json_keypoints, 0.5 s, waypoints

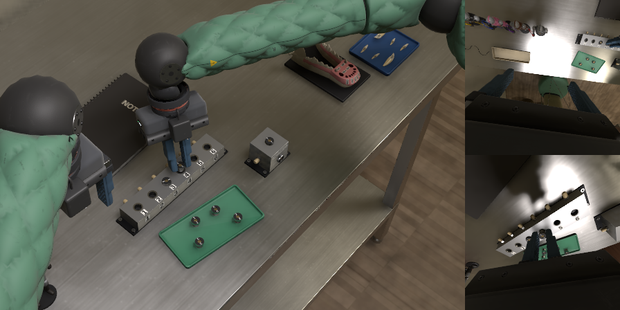R 763 57 52, -25 8 -97, -31 -95 0, 15. L 646 345 306, 0 0 -100, 0 -100 0, 110. Camera 152 577 1147, 41 -44 -80, -70 -72 4
{"right": {"points": [792.3, 47.5, 168.0, 768.3, 73.5, 52.1, 757.5, 40.5, 52.1]}, "left": {"points": [645.7, 345.5, 425.9, 645.5, 280.4, 305.9, 645.5, 410.4, 305.8]}}

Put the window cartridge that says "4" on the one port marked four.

{"right": {"points": [792.2, 47.5, 162.4, 765.9, 66.7, 46.4, 759.6, 47.3, 46.4]}, "left": {"points": [645.6, 345.5, 426.0, 645.3, 280.3, 306.1, 645.3, 410.3, 305.9]}}
